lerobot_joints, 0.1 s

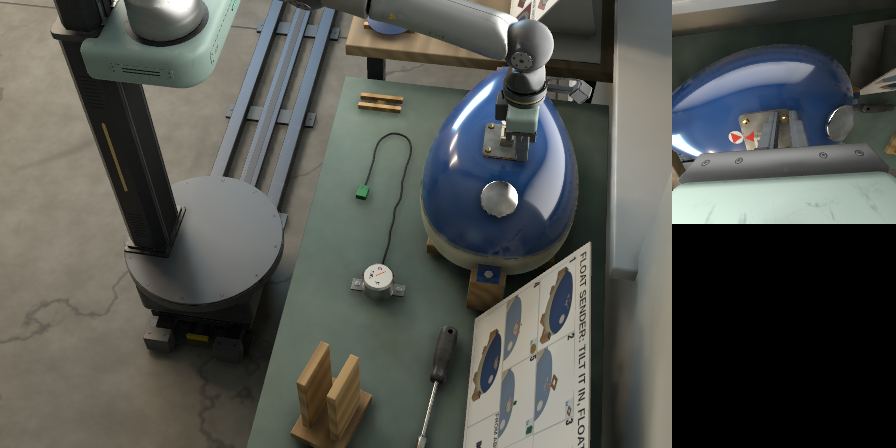R joints 28 71 35 33 -34 76 -8, 748 -244 226, 9 -3 -100, -3 -100 2, 14. Torso joints 583. Camera 680 -1315 1399, -14 59 -80, 98 19 -4
{"j1.pos": 28.2, "j2.pos": 70.9, "j3.pos": 35.1, "j4.pos": 32.8, "j5.pos": -33.8, "j6.pos": 76.3, "j7.pos": -8.4, "grip.pos": 13, "t1.pos": 583.2}

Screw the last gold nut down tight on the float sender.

{"j1.pos": 28.1, "j2.pos": 71.6, "j3.pos": 36.2, "j4.pos": 31.5, "j5.pos": -35.1, "j6.pos": 77.3, "j7.pos": -23.5, "grip.pos": 13, "t1.pos": 583.2}
